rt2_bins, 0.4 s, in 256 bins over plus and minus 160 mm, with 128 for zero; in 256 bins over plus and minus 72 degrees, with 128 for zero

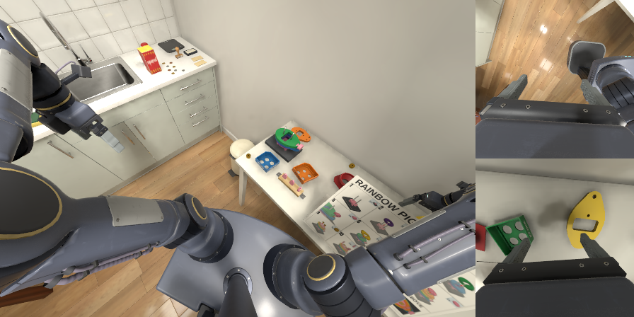R 447 -597 86, 0 1 -100, -32 -95 0, 103. L 150 468 412, 0 0 -100, 0 -100 0, 110. Base. Camera 36 25 750, 49 20 -85, 37 -93 0

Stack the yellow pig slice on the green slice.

0 111 73 119 128 128 109 16 128 128 128 128 128 128 0 128 128 128
